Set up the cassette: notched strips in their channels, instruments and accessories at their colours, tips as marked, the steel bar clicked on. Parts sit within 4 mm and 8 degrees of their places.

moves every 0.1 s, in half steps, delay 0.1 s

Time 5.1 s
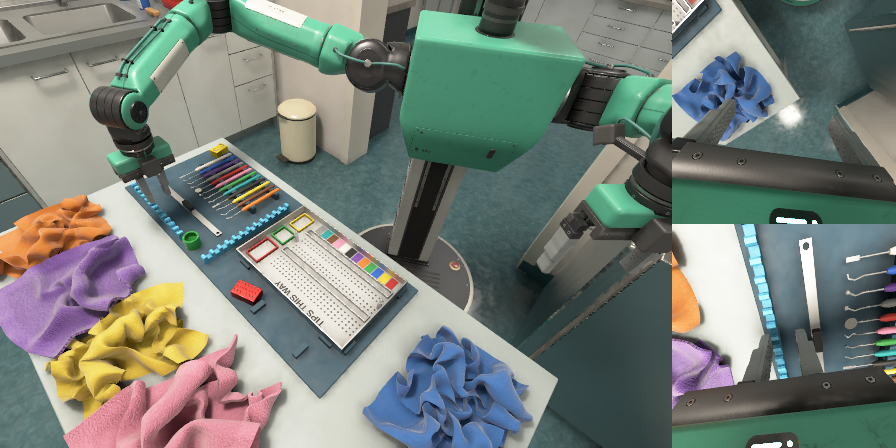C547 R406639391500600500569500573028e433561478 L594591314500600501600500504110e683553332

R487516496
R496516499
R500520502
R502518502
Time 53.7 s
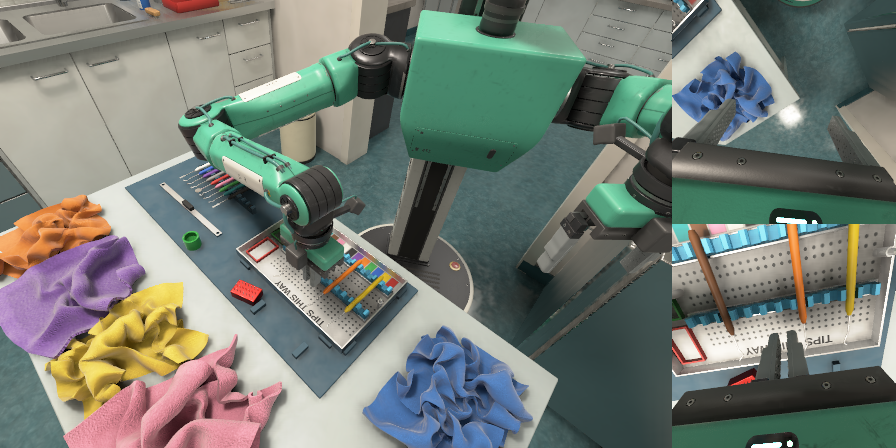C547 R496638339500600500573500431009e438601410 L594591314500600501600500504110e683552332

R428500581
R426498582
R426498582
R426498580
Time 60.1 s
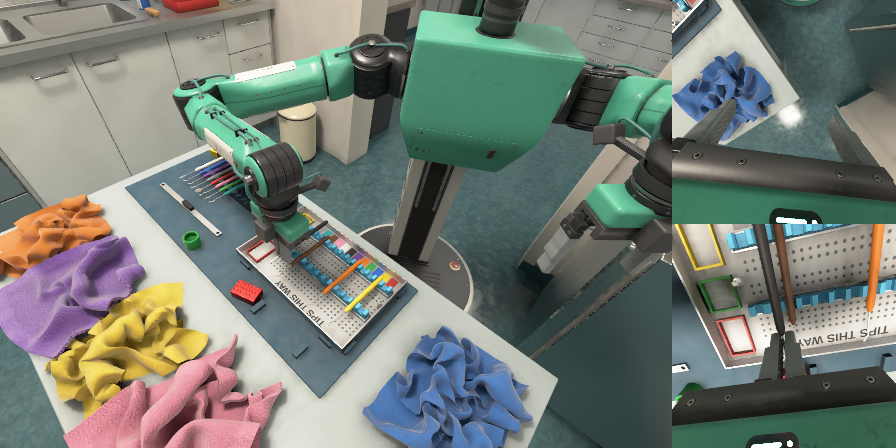C547 R485638349500600500572500431004e431597427 L593591314501600501600499504110e683553332

R554510444
R534516467
R516512487
hold
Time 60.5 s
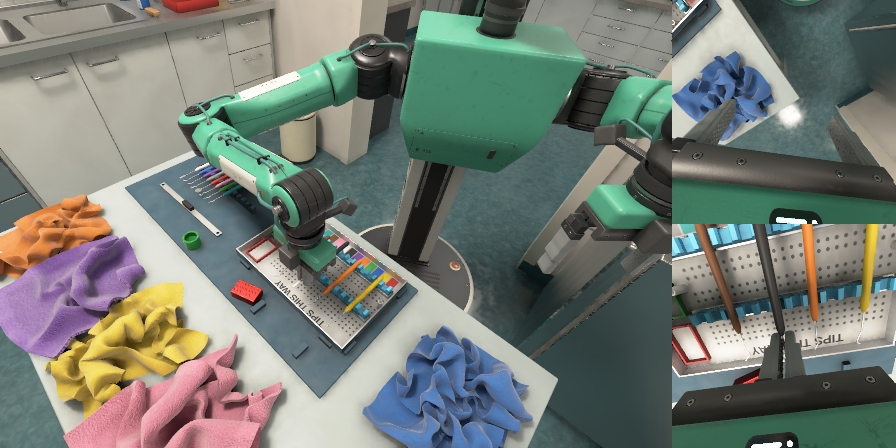C547 R495641338500600500572500431004e438602410 L594591314500600501600500504110e683553332

hold
hold
R500504502
R500510502
R500518502
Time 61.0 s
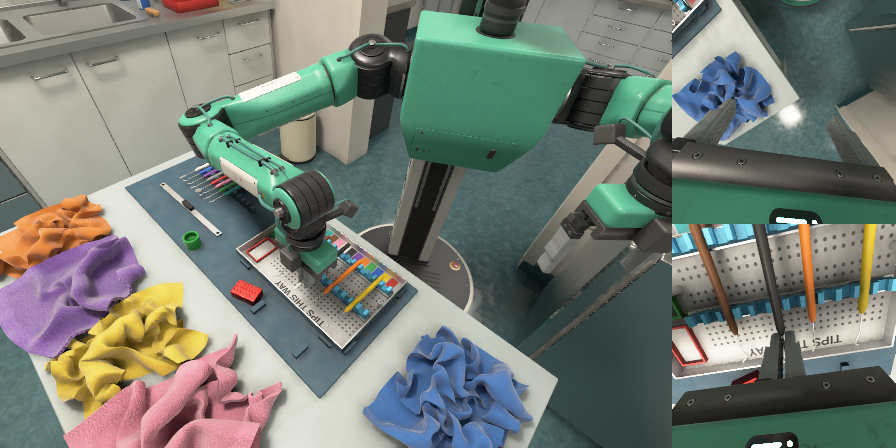C547 R495642338500600500573500431004e438603410 L594591314500600501600500504110e683553332

R502522502
R502520502
R500514502
hold
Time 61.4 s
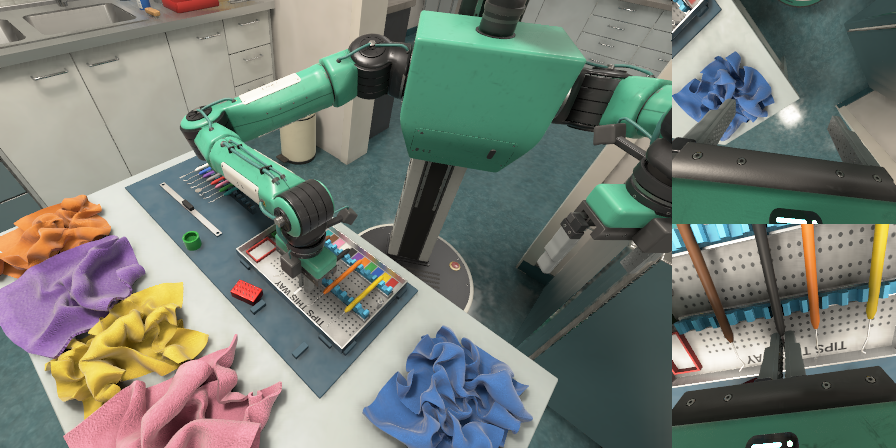C547 R495646338500600500572500431004e438605410 L594591314500600501600500504110e683553332

R502500502500500500510
R502498502500500500505
hold
hold
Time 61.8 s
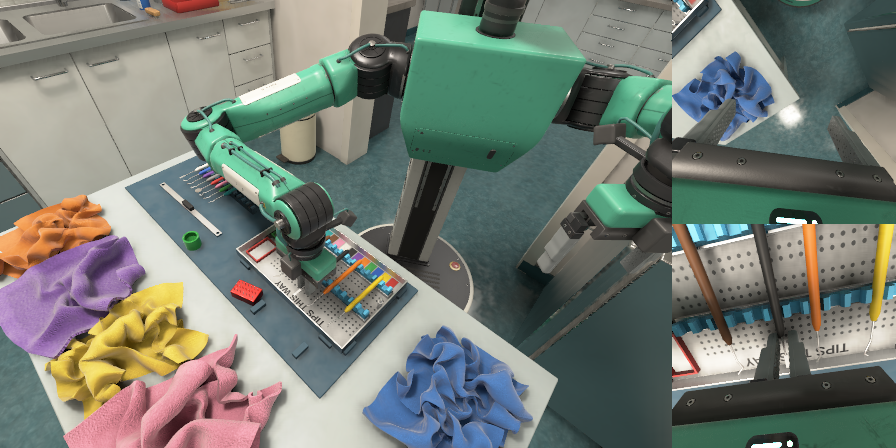C547 R495647338500600500572500431009e438605411 L594591314500600501600500504110e683553332

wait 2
R502478502
R497458507
R477454529
R452464556
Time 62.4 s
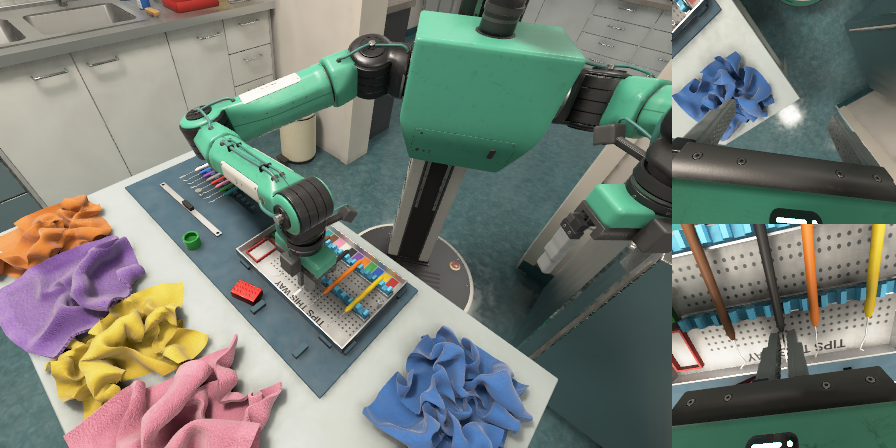C547 R495643338500600500573500431009e438604410 L594591314500600501600500504110e683553332

R433480576e463466591
R427492584
R425496584
R424498582
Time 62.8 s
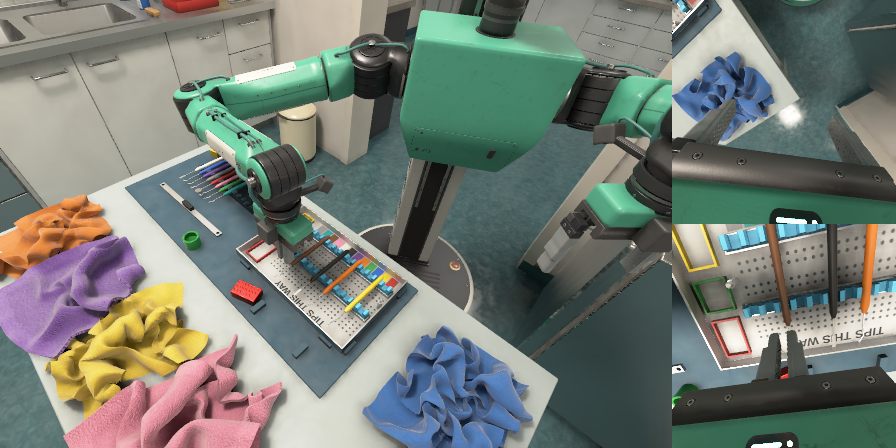C547 R482638352500600500572500431009e431597429 L593591314500600501600500504110e683552332

R425498584
R427498584
R427498584
R427498584
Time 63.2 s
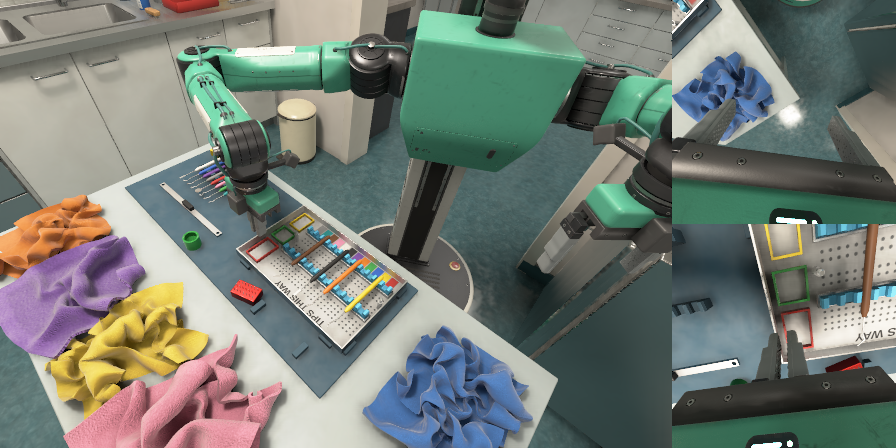C547 R466638369500600500573499431009e427587455 L593591314500600501600500504110e683553332

R427498584
R427498584
R427498584e532444590
R432502579e533456575
